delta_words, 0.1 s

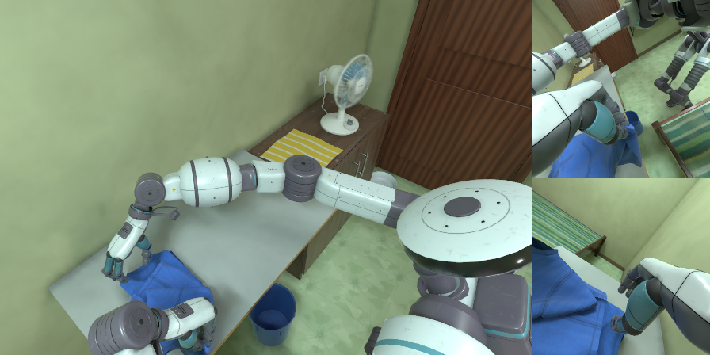R -395 837 499, -6 99 -9, -62 -11 -78, 54, tips 21 21 153, 30 95 155, 6 95 154. L -152 794 284, 5 100 -6, -63 -1 -78, 0, tips 20 -45 154, 30 -62 155, 7 -60 155. Camera 970, 0 69 73, 100 0 0

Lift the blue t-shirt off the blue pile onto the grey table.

R left 5 down 9 near 6 tipaway 0 close 1t500499500i500500500m500500500 L right 6 down 5 near 1 tipaway 0 open 1t505465485i498523490m500510495
